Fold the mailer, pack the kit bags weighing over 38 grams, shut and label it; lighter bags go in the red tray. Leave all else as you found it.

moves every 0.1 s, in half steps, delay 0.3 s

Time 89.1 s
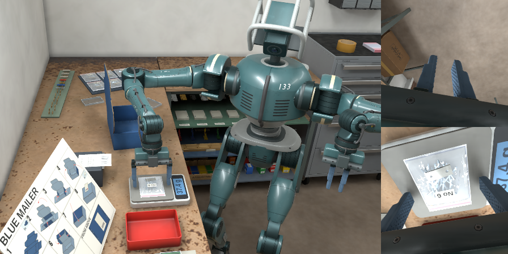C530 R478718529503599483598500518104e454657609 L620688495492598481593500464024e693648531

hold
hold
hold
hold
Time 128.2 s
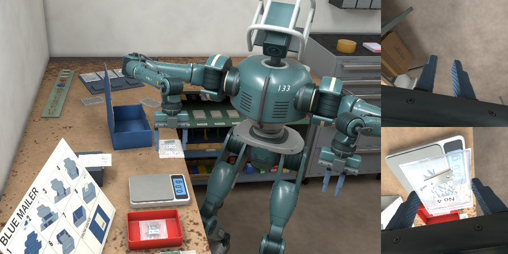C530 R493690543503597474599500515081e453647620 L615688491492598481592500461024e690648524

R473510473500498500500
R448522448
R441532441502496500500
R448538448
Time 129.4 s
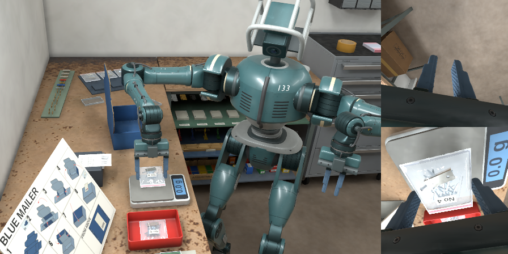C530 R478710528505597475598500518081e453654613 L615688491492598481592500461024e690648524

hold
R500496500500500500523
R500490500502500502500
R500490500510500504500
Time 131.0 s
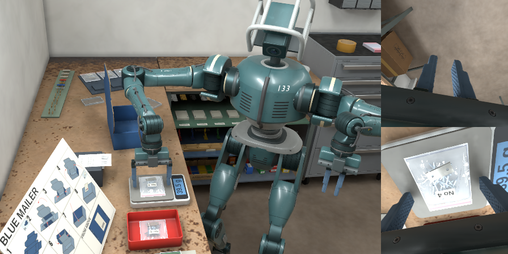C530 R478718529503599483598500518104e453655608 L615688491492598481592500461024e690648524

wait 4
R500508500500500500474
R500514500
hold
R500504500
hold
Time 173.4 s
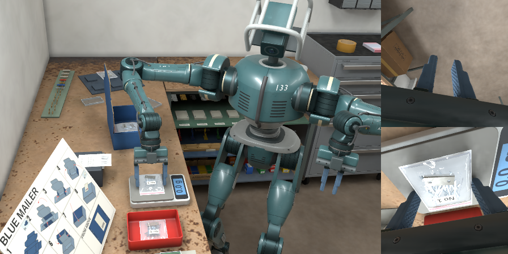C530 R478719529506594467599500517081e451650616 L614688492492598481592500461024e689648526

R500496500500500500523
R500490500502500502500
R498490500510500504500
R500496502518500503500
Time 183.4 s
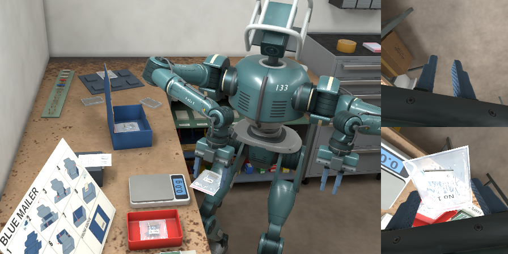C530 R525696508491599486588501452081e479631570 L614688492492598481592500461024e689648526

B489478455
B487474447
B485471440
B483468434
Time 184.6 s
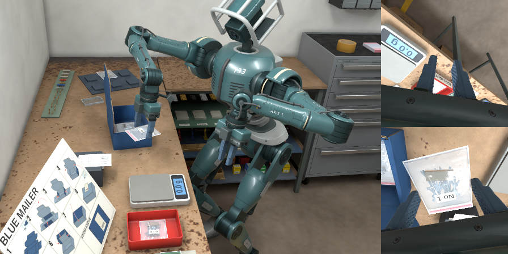C530 R463696584486599491554501416081e452631655 L534688527484598487563500422024e620648521

B487475447
B489479456
B491484466
B494488476
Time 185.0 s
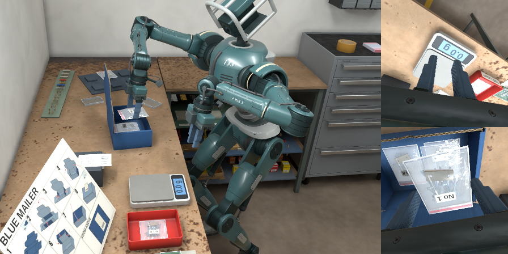C530 R450696620484599494537500407081e454631693 L509688551482598490546500411024e591648528

B497493486
hold
hold
hold
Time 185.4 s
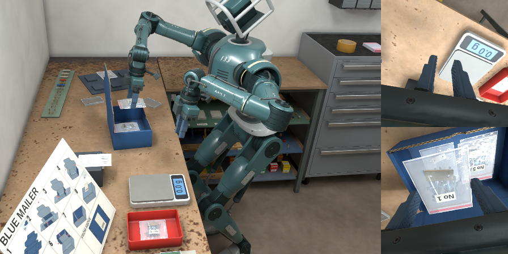C530 R447695638484599496528500404081e458631713 L499688564481598492538500407024e576648535

R500500500
hold
hold
R478536497
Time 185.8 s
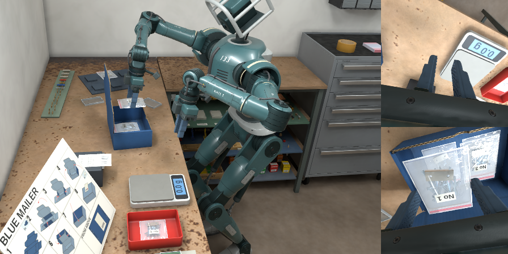C530 R447696639484599496528501404081e458631715 L499688564481598492538500407024e575648535

R460576496498500500500
R468600497
R488598499e491544486
R500586498
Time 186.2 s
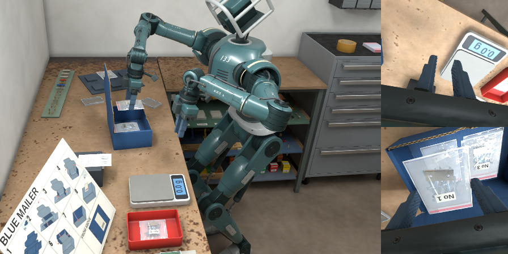C530 R444701638484599496528501404081e458632714 L499688564481598492538500407024e575648535

R502566498
R500538500
hold
hold
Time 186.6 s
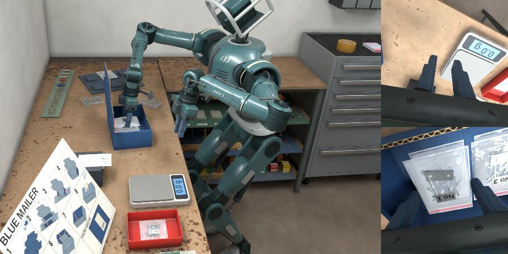C530 R441720638483599495528500404081e455643712 L499688564481598492538500407024e575648535

hold
R502502502500500500510
R502502502500500500507
R500502500
hold
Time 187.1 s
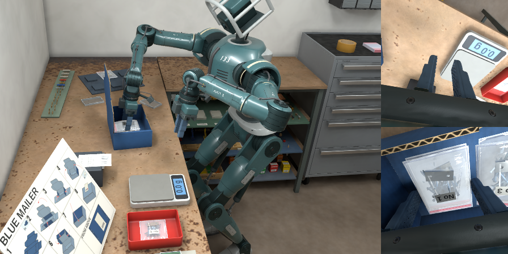C530 R441723638483598495528500404081e455645711 L499688564481598492538500407024e575648535

R500488500
R500466500
R500438500
R500414500e508452510
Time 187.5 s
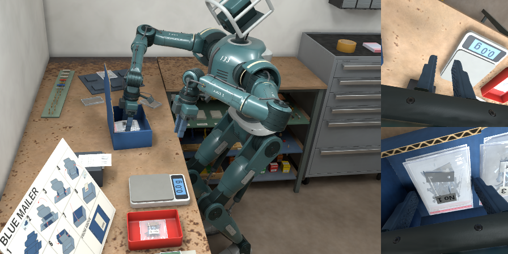C530 R441724638483598495528500404088e455645711 L499688564481598492538500407024e575648535

R510404506
R525408515500502500500
R522430537502508500500
R499460566502516502500
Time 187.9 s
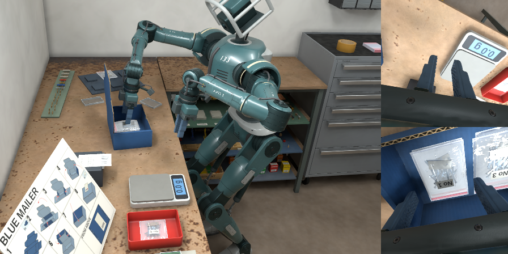C530 R441712638483598495528500404088e456639713 L499688564481598492538500407024e575648535

R476484589500524502500
R465496600500528502500e510496586
R461500602502528502500e516496585
R461500602502528502500e520502583
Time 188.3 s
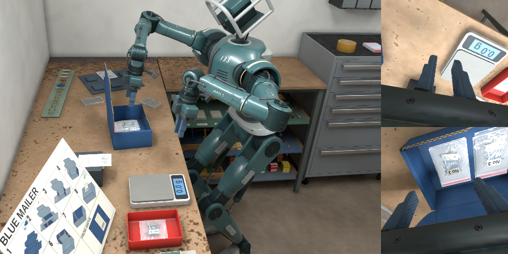C530 R444696646482598497522501402088e458631722 L499688564481598492538500407024e575648535

R461500604502530502500e522510579
R461498604502530502500e526510577
R461500604502528502500
R461500602502528502500
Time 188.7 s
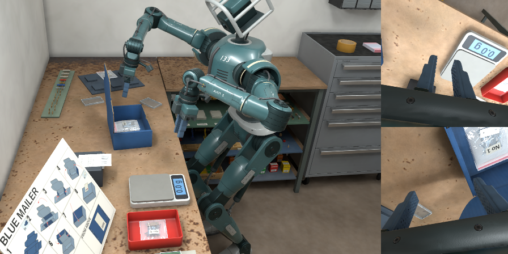C530 R436696668481598500501501400088e461632740 L499688564481598492538500407024e575648535

R461500602502528502500
R461498602500528502500
R461498604502530502500e532514551
R463498604502530502500e532512545
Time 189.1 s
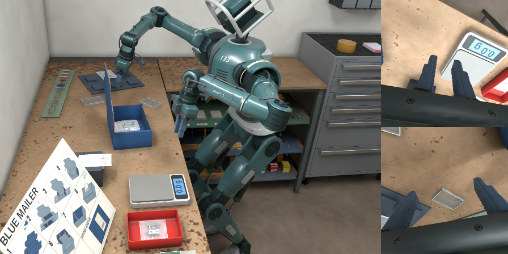C530 R428696690480598506480501402088e467635756 L499688564481598492538500407024e575648535

R463498602502528502500e530516541
R461500602502528502500e528520537
R461500602502528504500e523516529
R463500604502530504500e521510523
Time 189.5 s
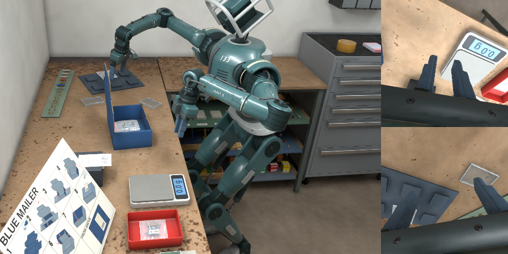C530 R421696710481598510462501408088e474639768 L499688564481598492538500407024e575648535

R463498602502530502500
R463498602502528502500
R463498602502528502500
R463500602500528504500
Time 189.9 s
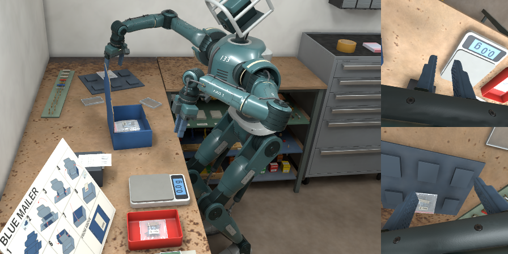C530 R412696735482597515441501420088e480642774 L499688564481598492538500407024e575648535

R463500602502528504500
R463500602502528502500
R470498577502522502500e487492487
R486498537
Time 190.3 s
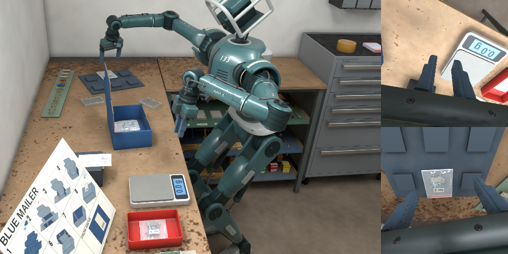C530 R404695757484597519425501434088e481644776 L499688564481598492538500407024e575648535

hold
R500500500500500500500
hold
hold
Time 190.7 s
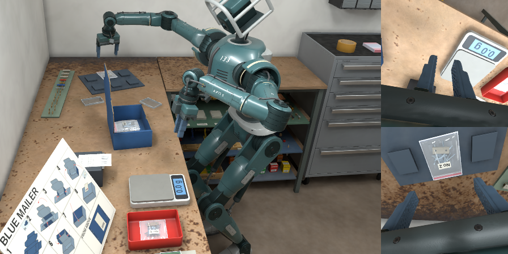C530 R398695773486597522416500446088e479644775 L499688564481598492538500407024e575648535

R496536502500500500504
R492574506
R490592510500502500500
R492586508
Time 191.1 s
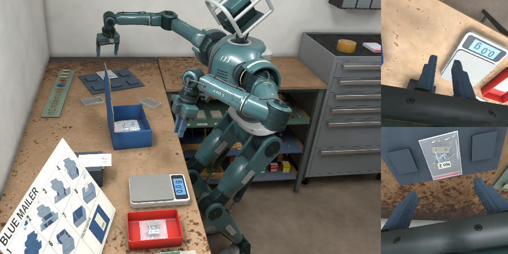C530 R398695773486597522416500446088e479644775 L499688564481598492538500407024e575648535

R496572504
R498558502
R498546502
R500538500
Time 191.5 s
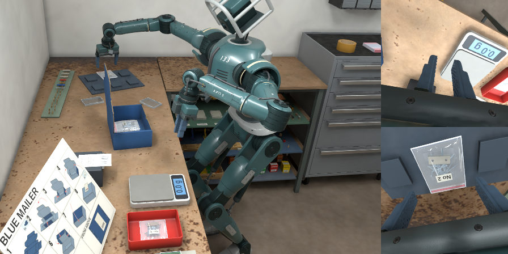C530 R396712775487597522415500447092e477648773 L499688564481598492538500407024e575648535

R500524498
R500508500
hold
hold
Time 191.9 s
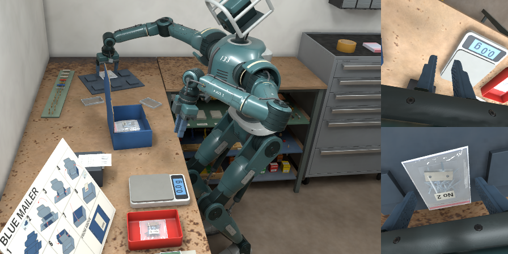C530 R396722775486597522415500447092e476652772 L499688564481598492538500407024e575648535

hold
hold
hold
R500498502
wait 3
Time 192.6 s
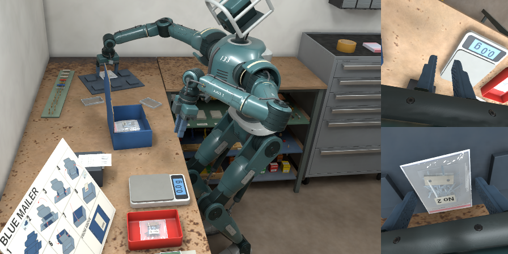C530 R396724775486597522415500447092e476652772 L499688564481598492538500407024e575648535

R500500500500500500486
hold
hold
hold
R500476500
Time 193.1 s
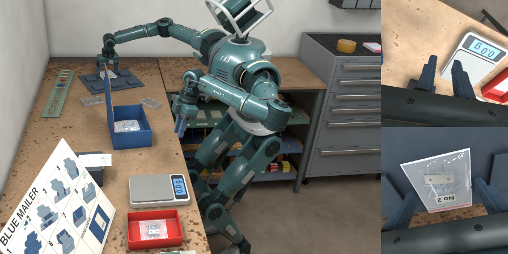C530 R396724776486597522415500447085e476652772 L499688564481598492538500407024e575648535

R498432500500500500496
R500398498
R502392494500498500500e508468506
R509408484500490500500e512472509
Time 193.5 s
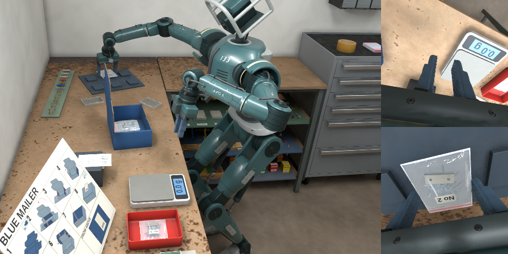C530 R396720776486597522415500447081e476652772 L499688564481598492538500407024e575648535

R520430463500478500500
R535454442502464500500
R544474422500450498500
R552488410500442498500
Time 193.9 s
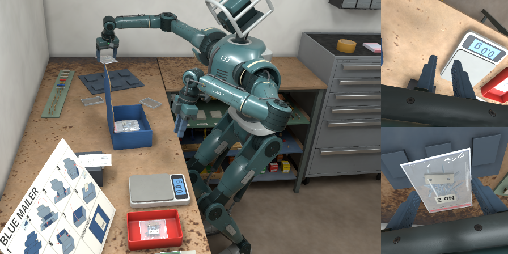C530 R398699773485597521418500443081e479646774 L499688564481598492538500407024e575648535

R556494403500440498500
R558496403500440498500
R558496401498440498500
R560496401498438498500
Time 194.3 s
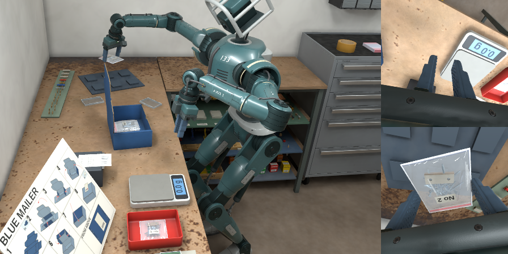C530 R406694758479596516441500420081e485647780 L499688564481598492538500407024e575648535

R560496401500438498500e502494500
R559496399500438498500e496488496
R557496399498438498500e490484490
R560496401498440498500e483484485
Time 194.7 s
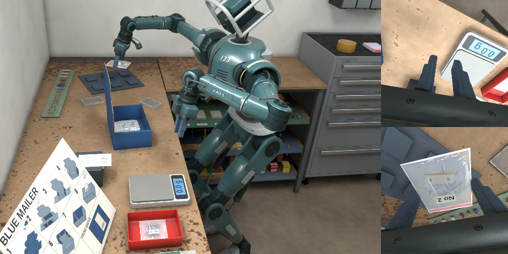C530 R420693735474596504487501401081e489649783 L499688564481598492538500407024e575648535

R560494403500440498500
R562496401500438498500
R562496401498438498500
R562494403498440498500
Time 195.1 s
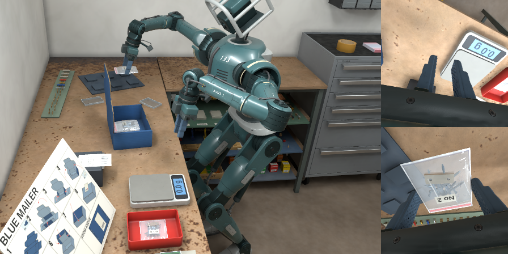C530 R432691714475597492532501405081e487646781 L499688564481598492538500407024e575648535

R562494403500440498500e462466458
R547496426500452500500
R522498465
R506500492
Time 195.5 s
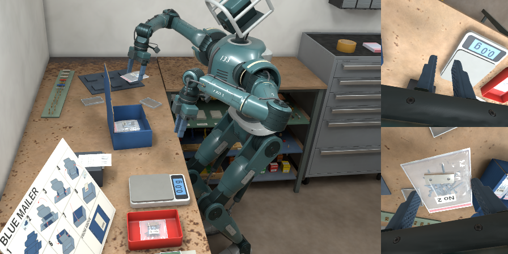C530 R444690695481597483567500425081e480641775 L499688564481598492538500407024e575648535

hold
R500500500500500500500
B501501503
B502505510
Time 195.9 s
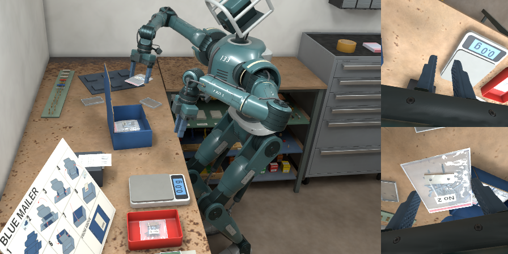C530 R450690685485597479581500441081e476638769 L499688564481598492538500407024e575648535

B504510521
B507516533
B509521543
B511525552
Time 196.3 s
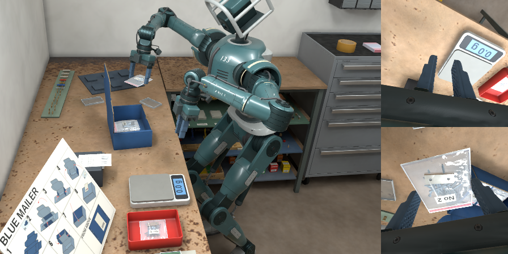C530 R450690682485597479582500443081e475638768 L501688562481598492539500408024e577648535

R500498500 B512529560
B514533567
B514535572
B515537576
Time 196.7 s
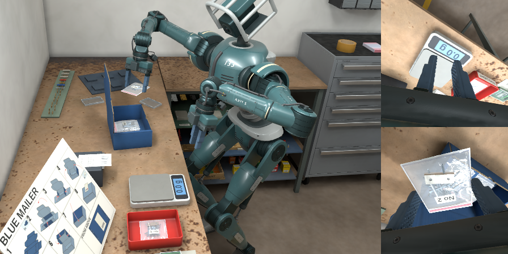C530 R449690656488597477589500454081e464638747 L516688544482598489552500414024e593648528

B515538578
B515538579
B514537577
B514536574
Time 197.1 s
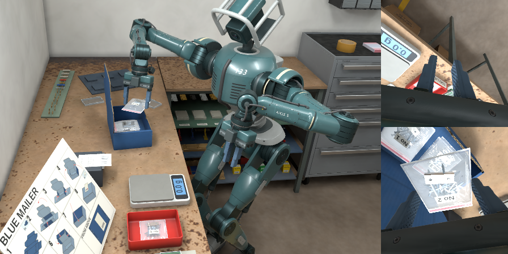C530 R456690614493597475597500475081e450638707 L546688519485598486569500428024e624648521

B513533569
R500500500 B512530563
B511527555
B510523547
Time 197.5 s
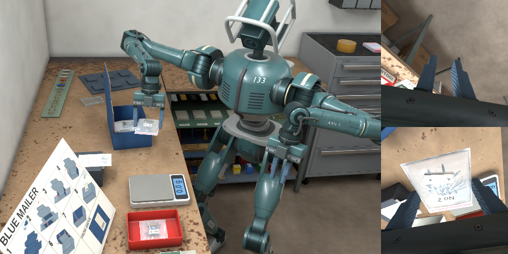C530 R473690574499597474600500498081e446638663 L582688502488598483584500445024e658648521

B508517537
B506512526
B503507515
hold
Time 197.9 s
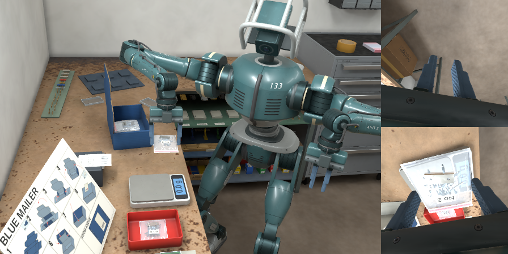C530 R490690548503597475599500513081e450638630 L609688495491598481591500459024e682648526

hold
hold
hold
hold
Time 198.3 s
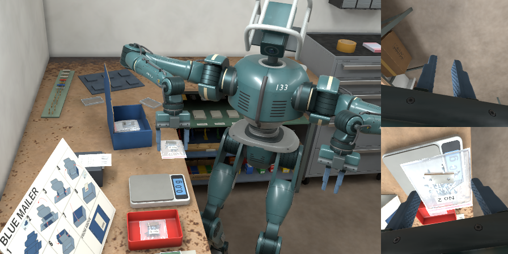C530 R494690543504597475598500517081e452638619 L615688494492598481593500463024e689648529

R471510473
R444522449
R435532441
R443536447
